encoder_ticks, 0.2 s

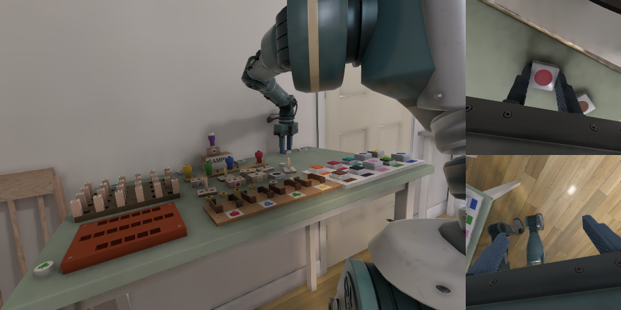R joints 106 63 -85 115 -75 104 -125, 384 -271 235, 0 0 -100, 0 -100 0, 110. L joints 91 32 -117 48 -76 69 -108, 615 352 15, 5 7 -100, 85 -53 0, 36. Torso joints 323. Base. Camera -361 210 211, 91 37 -20, 36 -93 -10
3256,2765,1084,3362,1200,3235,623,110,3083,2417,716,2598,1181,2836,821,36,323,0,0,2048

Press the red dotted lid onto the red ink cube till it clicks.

3258,2765,1085,3361,1202,3237,623,110,3106,2428,703,2629,1186,2840,836,26,322,0,0,2048
